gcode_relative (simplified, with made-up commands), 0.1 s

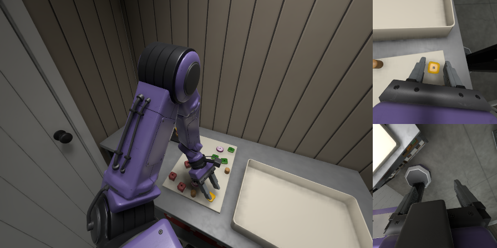R 374 -403 356, 0 0 -100, 0 -100 0, 94. L 360 260 64, 11 -57 -81, -98 -19 0, 46. Base. Head 55 36. Camera 100 71 620, 46 66 -59, 82 -58 0

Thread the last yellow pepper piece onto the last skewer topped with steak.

T2 G91 G1 X-0.3 Y0.3 Z-8.0
